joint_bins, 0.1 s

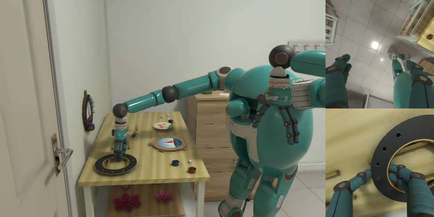R joints 74 40 -54 43 72 -84 -36, 618 -311 20, 1 0 -100, 63 78 0, 35, tips 0 -26 145, 12 26 146, -12 27 147. L joints 98 102 -61 128 -61 99 -38, 307 321 314, -1 0 -100, 0 -100 0, 126, tips 0 75 145, 12 -74 147, -12 -74 147. Torso joints 474. Base. Camera 975 855 619, -43 -86 -28, -89 45 0

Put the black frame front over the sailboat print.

130 131 125 133 131 126 131 41 128 128 128 128 128 128 128 128 128 129 128 129 128 128 128 128 255 128 128 128 128 128 128 128 128 128 127 128 128 128
